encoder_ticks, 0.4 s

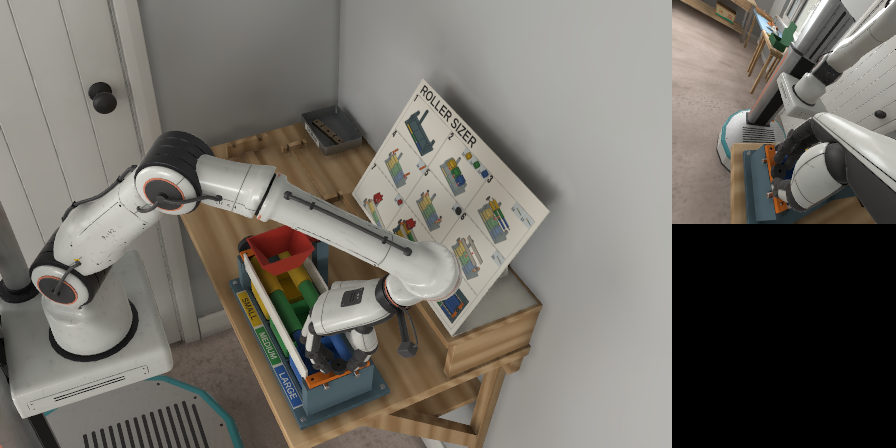R joints 35 35 77 -48 133 131, 454 -304 121, 1 1 -100, -82 58 0, 24, tips 20 44 176, 35 89 178, 8 91 178, -15 61 79, -31 60 72. Torso joints 454. Base. Camera 135 -995 1232, 29 65 -71, 92 -39 2
2451,2443,2927,1499,3556,3536,24,20,44,176,35,89,178,8,91,178,-15,61,79,-31,60,72,454,0,0,2048

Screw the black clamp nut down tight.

2347,2356,3065,1365,3367,3282,37,20,37,177,34,96,178,8,95,178,-14,58,88,-31,57,79,454,0,0,2048
